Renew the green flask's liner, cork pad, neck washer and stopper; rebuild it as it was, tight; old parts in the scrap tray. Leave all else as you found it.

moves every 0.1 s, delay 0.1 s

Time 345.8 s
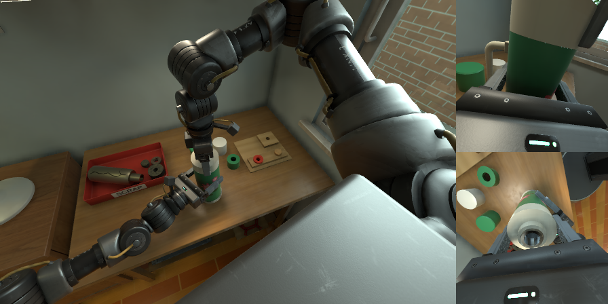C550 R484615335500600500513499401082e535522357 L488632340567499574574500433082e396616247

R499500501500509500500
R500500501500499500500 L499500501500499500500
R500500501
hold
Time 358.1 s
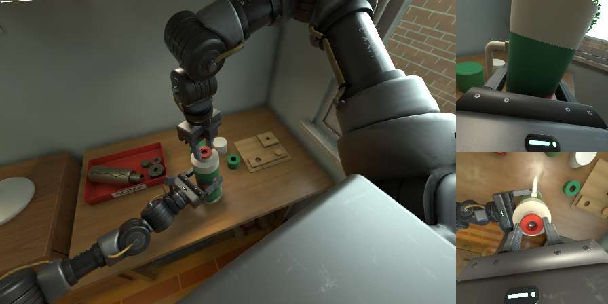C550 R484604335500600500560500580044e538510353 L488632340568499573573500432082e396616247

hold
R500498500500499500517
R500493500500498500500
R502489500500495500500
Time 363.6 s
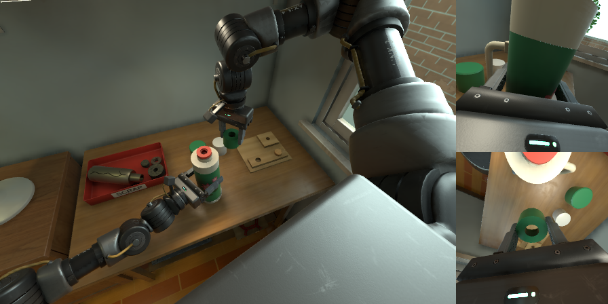C550 R502604352500600500410500543054e559513355 L488632340568499573573500432082e396616248

R474472471500480500500
R471482473500478500500
R470493477500477500500
R471502481499476500500
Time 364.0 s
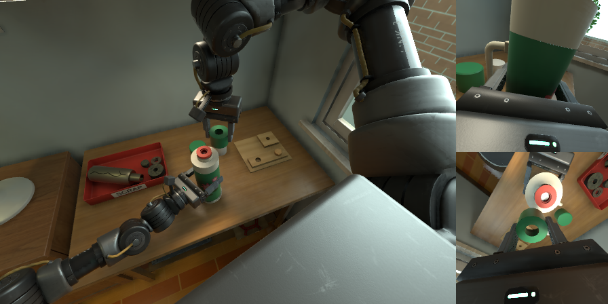C550 R492594340500600500401500514054e547506352 L488632340568499573573500432082e396616247

R478507488499478500500e474499497
R487507494500482500500
R495505498500490500500
R499502499
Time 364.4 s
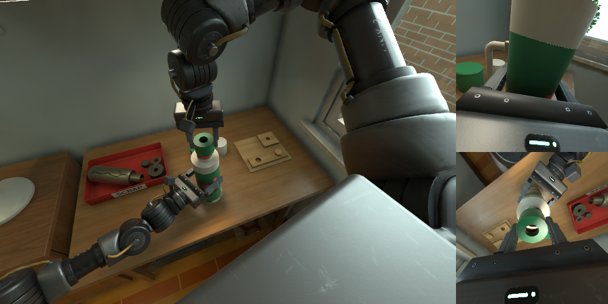C550 R484597335500600500401500485054e540506351 L488632340568499573573500432082e396616247

R500500500
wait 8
R500500500
hold
R500501500
R500503500
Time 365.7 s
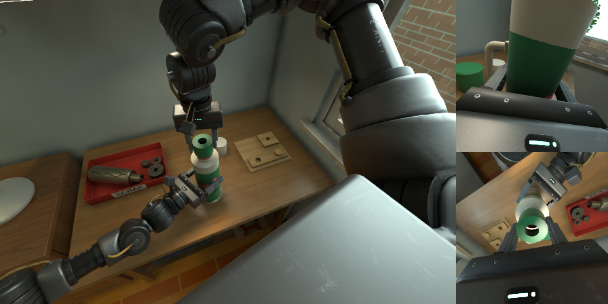C550 R484597335500600500401500484054e540506351 L488632340568499573573500432082e396616247

R500508500
R500511500500502500500
R500509500500517500500
R500505500501533500500
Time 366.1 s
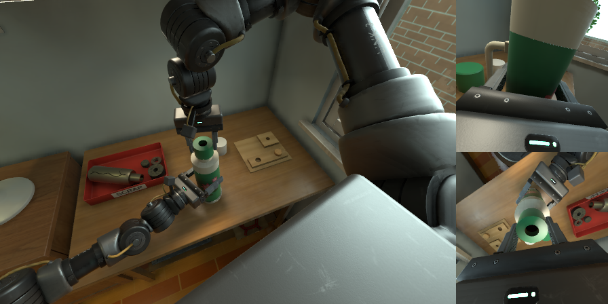C550 R484600335500600500401500488054e539509352 L488632340568499573573500432082e396616247

R500503499501542500500
R500502499500543501500e500503501
R500502500500542501500
R500503500500543500500
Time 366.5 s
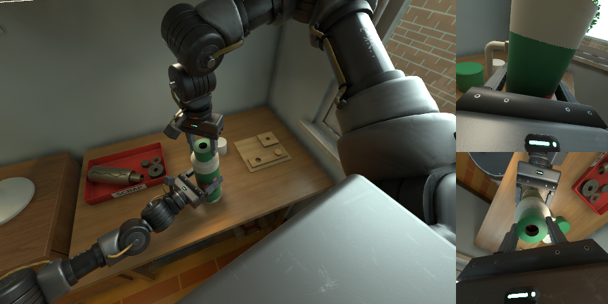C550 R484602335500600500411500545054e539511353 L488632340568499573573500432082e396616247

R500503500500544500500
R500502500500544500500
R499501500500548501500e501503501
R500501500500553501500
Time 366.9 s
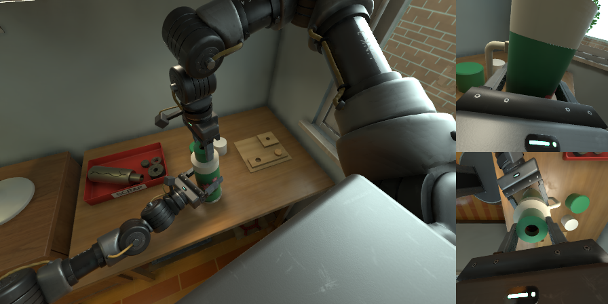C550 R484603335500600500456500590054e539513354 L488632340568499573573500432082e396616247

R500501500500556500500e499497498
R500501500500558500500e499492496
R500501500501557500500
R500501500501557500500
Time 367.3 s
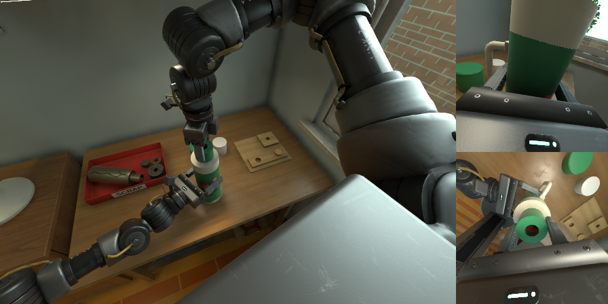C550 R484603335500600500534500594054e538511353 L488632340568499573573500432082e396616247

R500501501500558500500e499503501
R500501501500557500500
R500501500501557500500
R500501500501558500500
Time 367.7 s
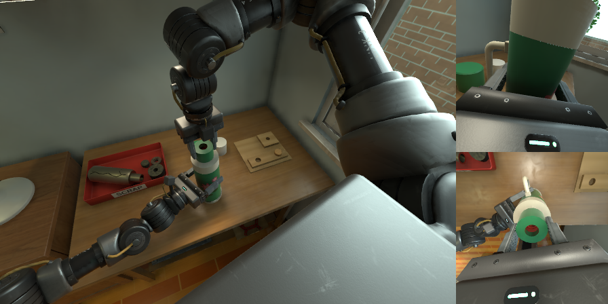C550 R484603335500600500592500538054e539513354 L488632340568499573573500432082e396616247

R500501501500557500500e499496498
R500501501500557500500e498491495
R500501500500558499500
R500501500500557499500e498501500
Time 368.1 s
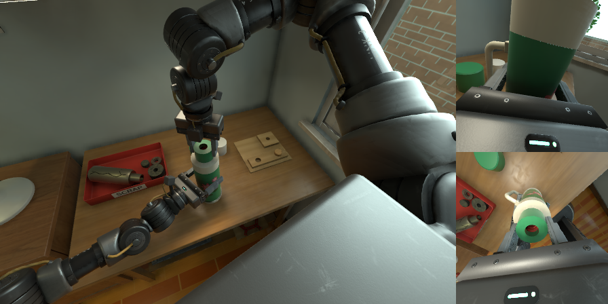C550 R483603335500600500591500458054e538512353 L488632340568499573573500432082e396616248

R500501501500558500500
R501501500500557500500
R501501500500557500500e500504502
R500501500500557500500
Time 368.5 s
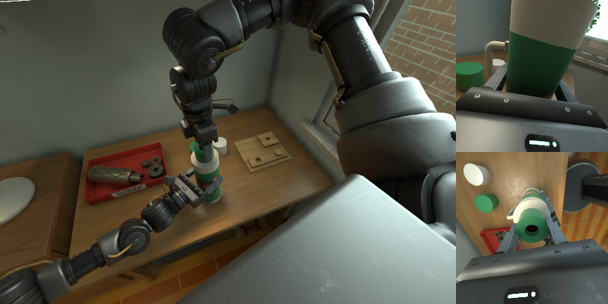C550 R483603335500600500530500405054e538513354 L488632340568499573573500432082e396616247

R500501500499557500500
R500501500499553500510e500500500
R500501500500534500500
hold
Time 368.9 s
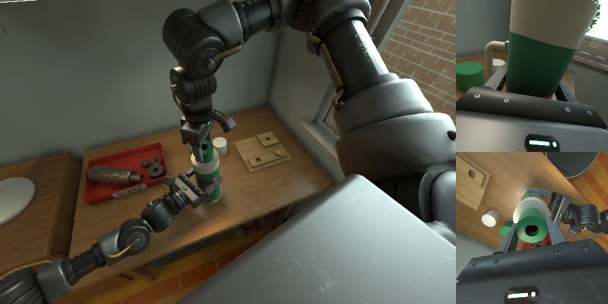C550 R483603335500600500455500411062e538513354 L488632340568499573573500432082e396616247

hold
R501500500499496500500
R501500500499477500500e501497498
R500500500500456500500
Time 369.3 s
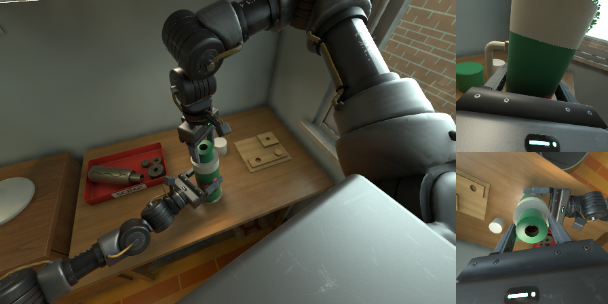C550 R484603335500600500455500410064e538513354 L488632340568499573573500432082e396616247

R499500499500445500500
R500499499500443500500e499495498
R500500500500443500500
R500500500500443500500
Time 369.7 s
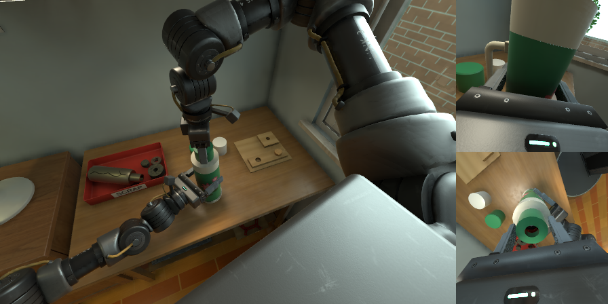C550 R484603335500600500531500405064e538511353 L488632340568499573573500432082e396616247

R500500500500443500500e500496498
R500499500500443500500
R500500500500443500500
R500500500500442500500e499495497
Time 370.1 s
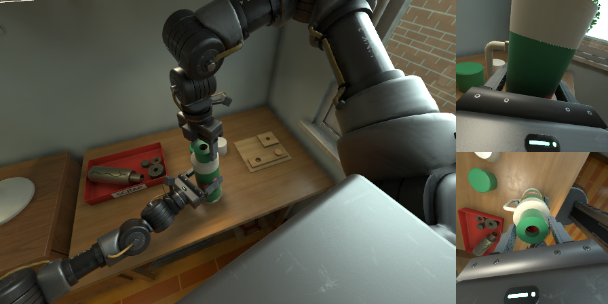C550 R484603335500600500591500458064e538510352 L488632340568499573573500432082e396616247

R500500500500442500500
R500499499500443500500
R500500499500444500500e500495498
R500500500500442500500
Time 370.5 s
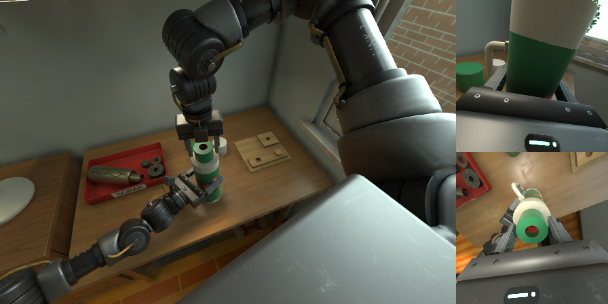C550 R484603335500600500592500539064e537508351 L488632340568499573573500432082e396616247

R500500500500443500500
R500500500500442500500e501496498
R500500500500443501500
R500499500500443500500
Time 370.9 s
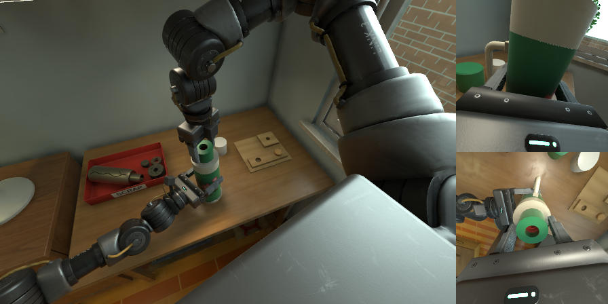C550 R484603335500600500533500595064e537507350 L488632340568499573573500432082e396616247

R500499500500443500500e499494497
R500500500500442500500
R500500500500443500500
R500500500500443500500e499496497
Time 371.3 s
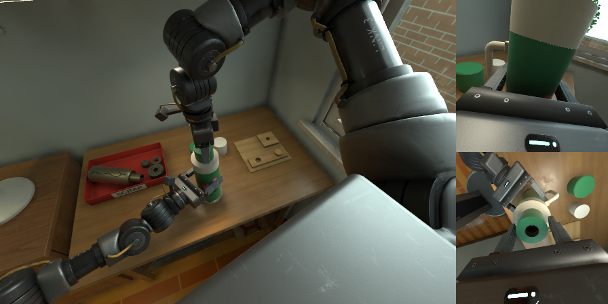C550 R484603335500600500453500588064e537505349 L488632340568499573573500432082e396616247

R500500500500443500500
R500500500500443500500
R500500500500443500500e498495497
R500500500500446500460
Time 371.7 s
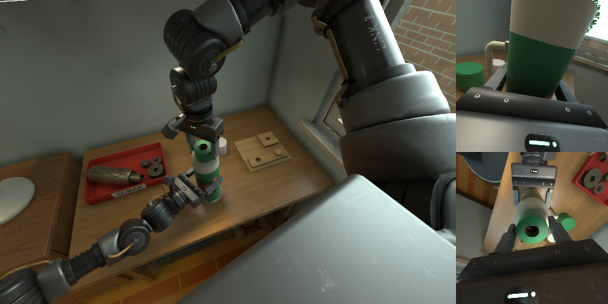C550 R484603335500600500403500525064e537503348 L488632340568499573573500432082e396616247

R500499500500465500460
R500500500500487500460
R500500500500498500460
R500500500500500500490
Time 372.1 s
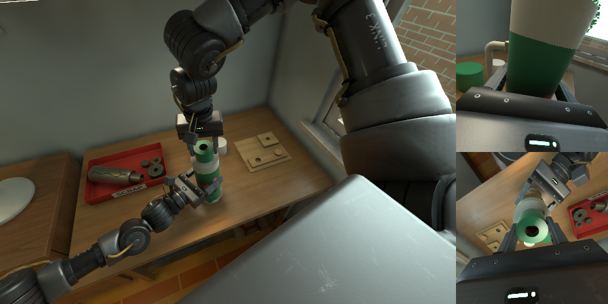C550 R484603335500600500401500483055e536503348 L488632340568499573573500432082e396616247

R500500500500500500490
R500500500500500500490
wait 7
R500500500500523500500
R500500500500547500500
R500500500500557500500e501503502
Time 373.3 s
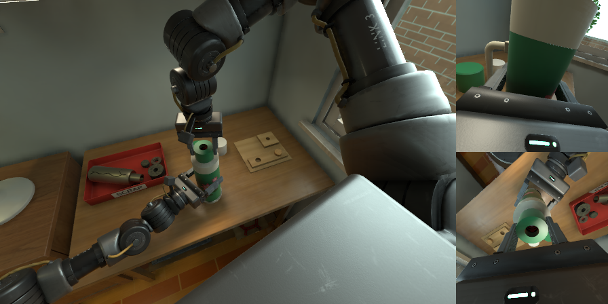C550 R484603335500600500401500516055e537504349 L488632340568499573573500432082e396616247

R500500500500557500500
R500500500500558500500
R500500500500557500500e501503502
R500500500500557500500
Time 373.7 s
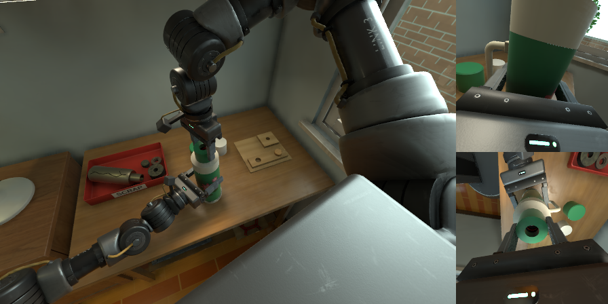C550 R484604335500600500445500583055e537505349 L488632340568499573573500432082e396616247

R500500500500557500500
R500500500500557500500e501504502
R500500500500557500500
R500500500500557500500
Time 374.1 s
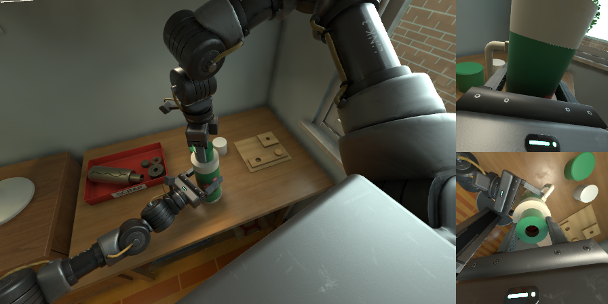C550 R484603335500600500524500597055e537507350 L488632340568499573573500432082e396616247

R500500500500558500500e501503502
R500500500500557500500
R500500500500557500500
R500500500500558500500
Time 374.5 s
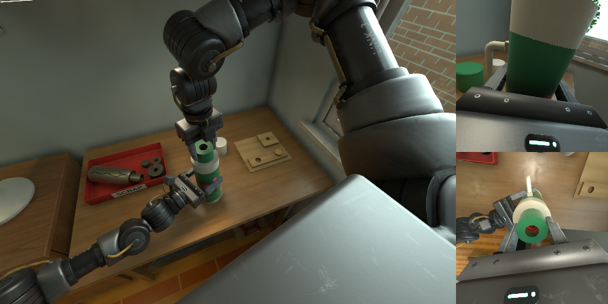C550 R484604335500600500588500548055e538509351 L488632340568499573573500432082e396616247

R500500500500557500500e500502501
R500500500500557500500
R500500500500558500500
R500500500500557500500
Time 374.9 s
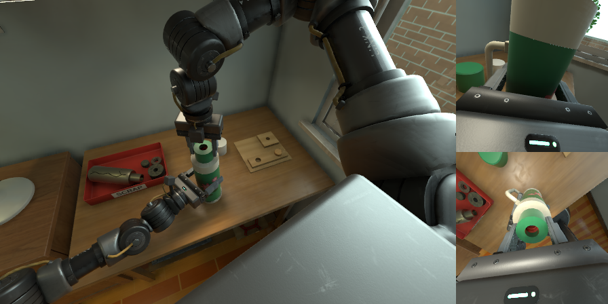C550 R484604335500600500595500467055e538510352 L488632340568499573573500432082e396616247

R500500500500557500500e500502501
R500500500500557500500
R500500500500558500500
R500500500500558500500e501504502
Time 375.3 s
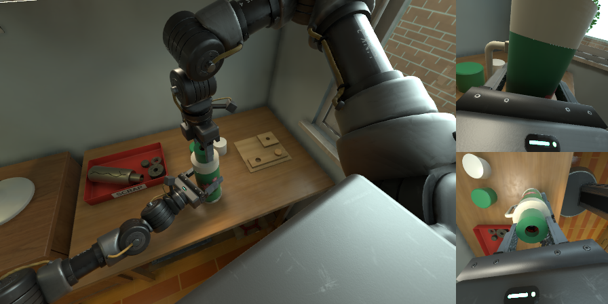C550 R484604335500600500540500408055e538512353 L488632340568499573573500432082e396616247

R500500500500558500500
R500500500500557500500
R500500500500554500510e500503501
R500500500500534500500
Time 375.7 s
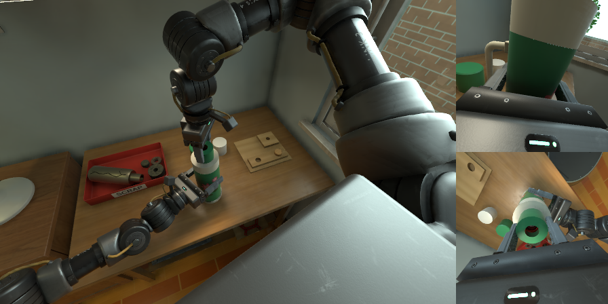C550 R484604335500600500461500408055e538514354 L488632340568499573573500432082e396616247

hold
R500500500500502500500
R500500500500496500500
R500500499500477500500
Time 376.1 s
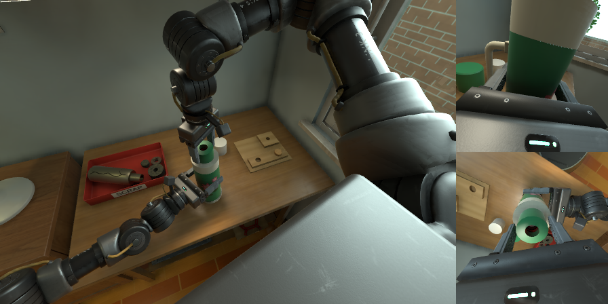C550 R483604335500600500452500412065e538514354 L488632340568499573573500432082e396616247

R500500499500457500500
R500500500500446500500e499495498
R500500500500443500500
R500499500500443500500
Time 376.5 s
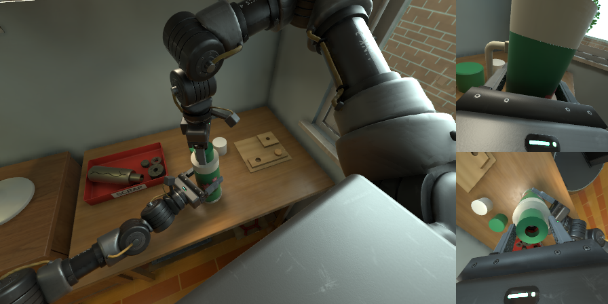C550 R483604335500600500520500402065e538513353 L488632340568499573573500432082e396616247

R500500500500444500500e500495497
R500500500500444500500
R500500500500444500500
R500500500500443500500
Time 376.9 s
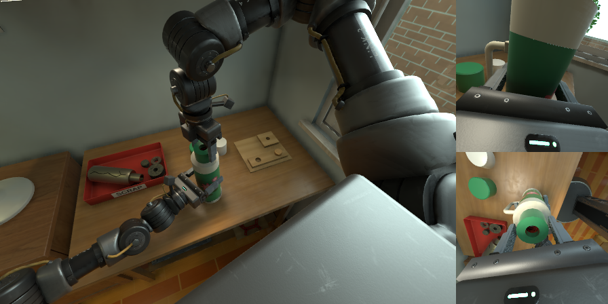C550 R483604335500600500585500447065e538511353 L488632340568499573573500432082e396616247

R501500500500444500500e500494498
R500499499500444501500
R500499499500444501500
R500500500500444500500e499496497
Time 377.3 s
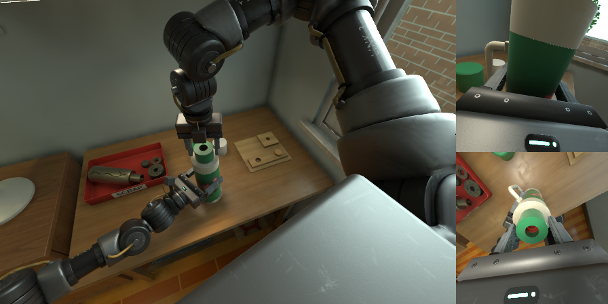C550 R484604335500600500597500525065e538510352 L488632340568499573573500432082e396616247

R500500501500444500500
R500500500500444500500
R500500499500444500500
R500500499500444500500e498494497
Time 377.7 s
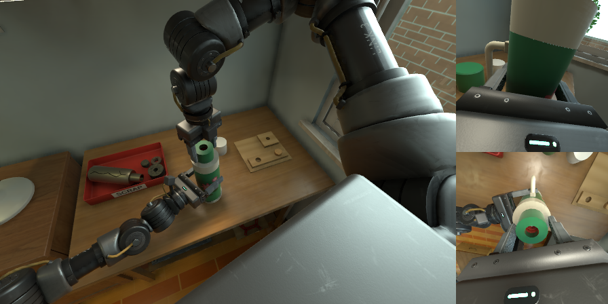C550 R484604335500600500548500588065e537508351 L488632340568499573573500432082e396616247

R500500500500447500500
R500499500500466501500
hold
R500500500500498500500
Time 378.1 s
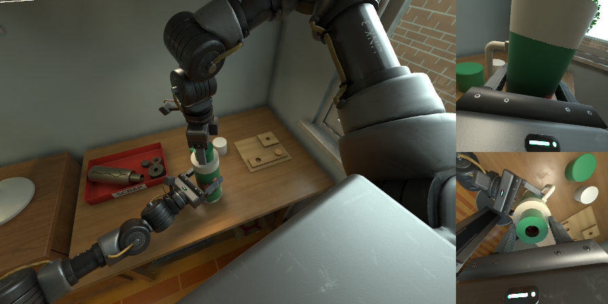C550 R484604335500600500500500600065e537507350 L488632340568499573573500432082e396616247

R500500500500500500460
R500500500500500500460
R500500500500500500460
R500500500500500500460
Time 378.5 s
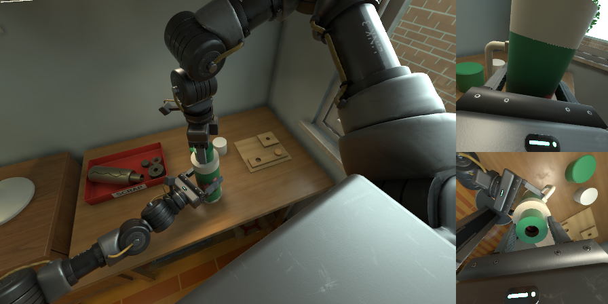C550 R484604335500600500499500600055e537507350 L488632340568499573573500432082e396616247

R500500500500500500490
R500500500500500500490
R500500500500504500490
R500500500500522500500
R500500500500541500500e500501501
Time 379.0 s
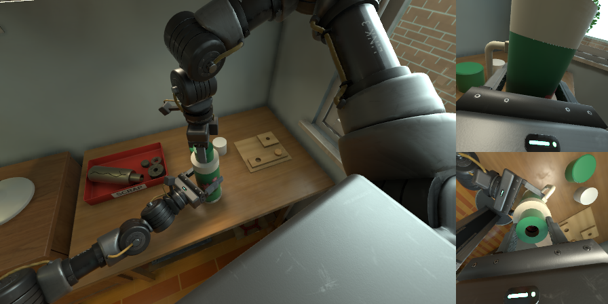C550 R484604335500600500505500600055e537507351 L488632340568499573573500432082e396616247

R500500500500550500500
R500500500500552500500
R500500500500554500500
R500500500500553500500e500502501
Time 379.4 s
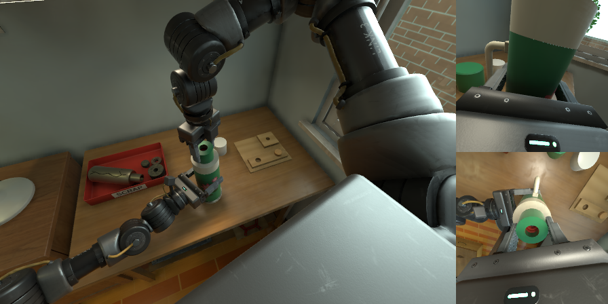C550 R484604335500600500570500572055e538509352 L488632340568499573573500432082e396616247

R500500500500553500500
R500500500500552500500
R500500500500553500500
R500500500500553500500e500502501
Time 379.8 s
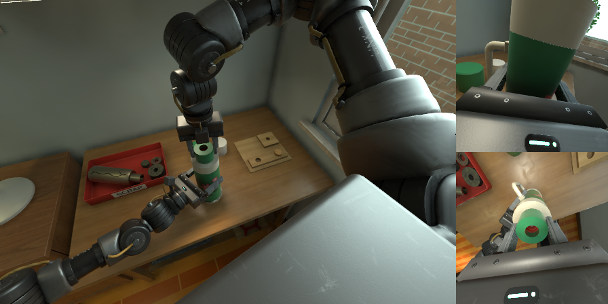C550 R484604335500600500600500503055e538511352 L488632340568499573573500432082e396616247

R500500500500553500500
R500500500500553500500
R500500500500553500500e500503501
R500500500500551500500
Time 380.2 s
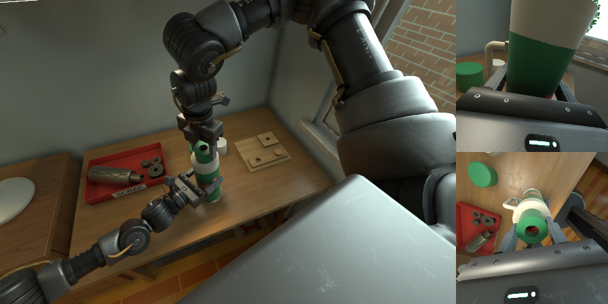C550 R484604335500600500574500433055e538512353 L488632340568499573573500432082e396616247

R500500500500538500500
R500500500500525500500
R500500500500519500500
R500500500500517500500 L500500500500499500500
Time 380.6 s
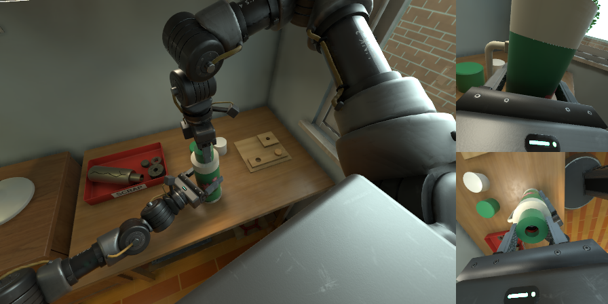C550 R484604335500600500534500406055e538513353 L488632340568499573573500432082e396616247

R500500500500513500500
R500500500500509500500
R500500500500499500500 L500500500500500500500
R500500500500498500500
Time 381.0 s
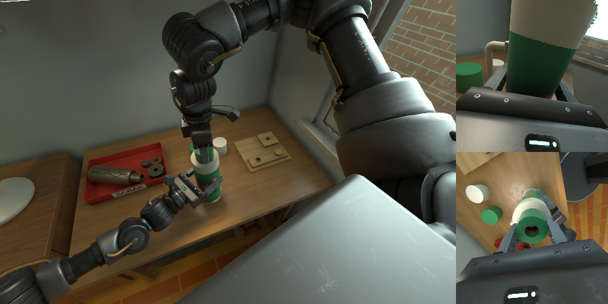C550 R484604335501600500521500402055e538513354 L488632340570499572572500430082e396615248

hold
hold
hold
R500500500500500500515
hold
